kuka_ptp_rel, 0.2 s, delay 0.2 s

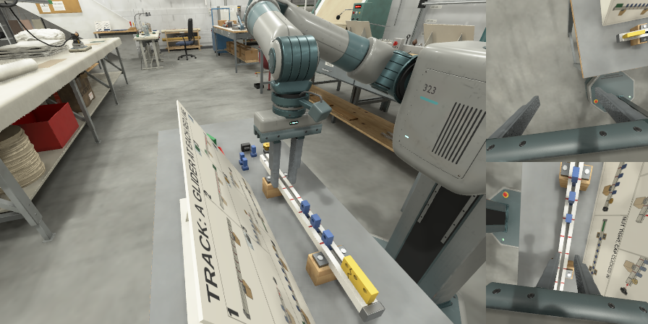R joints 115 18 -104 110 -69 77 -7, 507 -14 85, 0 0 -100, 100 5 0, 32. L joints 19 125 -2 118 128 -90 22, 348 493 240, 0 0 -100, 0 -100 0, 128. Torso joints 564. Base. Camera 686 381 416, -18 -82 -55, -97 23 -3

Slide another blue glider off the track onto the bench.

R: PTP_REL {A1 -0.41, A2 -2.76, A3 0.51, A4 -2.02, A5 0.11, A6 0.03, A7 0.87}
L: PTP_REL {A1 -0.05, A2 0.08, A3 0.11, A4 0.07, A5 0.07, A6 0.03, A7 0.08}
